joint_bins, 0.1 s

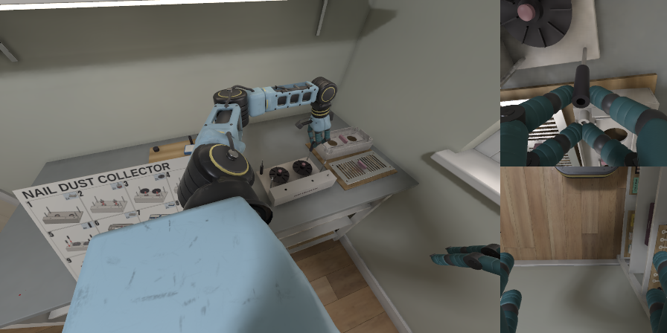R joints 108 22 -87 99 108 -97 -12, 411 -21 275, 0 0 -100, 0 100 0, 112, tips 19 -66 131, 19 66 131, -19 66 131, -19 -66 131. L joints 58 76 -57 79 86 -78 -96, 511 506 119, 22 -6 -97, 13 99 -4, 8, tips 18 10 131, 19 -14 132, -19 -7 130, -19 4 130. Torso joints 701. Base. Head 72 49. Camera 77 76 578, 20 63 -75, 95 -30 0

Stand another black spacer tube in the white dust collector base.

128 128 128 128 128 128 128 255 128 128 128 128 128 128 128 128 128 128 128 128 124 128 127 127 128 134 128 0 128 128 128 128 128 128 128 128 128 128 128 128 128 128 128 128 128 128
